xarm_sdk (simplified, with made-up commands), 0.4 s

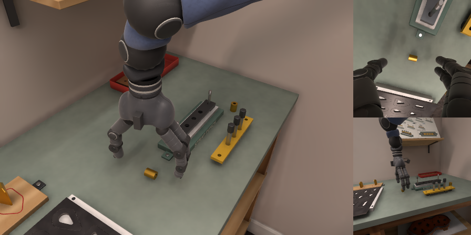R 684 -73 922, -2 -1 -100, -81 -59 2, 122, tips 0 -75 177, 15 69 178, -15 72 179. Base. Camera 297 172 1403, 60 -50 -62, -61 -79 4
arm.set_servo_cartesian([684.2, -73.5, 922.4, 178.8, 0.1, -53.9])
arm.set_gripper_position(683)
arm.move_thumb(0.0, -74.6, 177.1)
arm.move_index(15.2, 68.9, 178.2)
arm.move_middle(-15.2, 71.7, 178.7)
base.move(0.0, 0.0, 0.0)

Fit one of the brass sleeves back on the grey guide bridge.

arm.set_servo_cartesian([682.9, -73.3, 918.0, 179.1, 0.0, -36.2])
arm.set_gripper_position(535)
arm.move_thumb(0.0, -63.7, 176.5)
arm.move_index(15.2, 50.2, 178.1)
arm.move_middle(-15.2, 53.9, 178.0)
base.move(0.1, 0.1, 0.0)
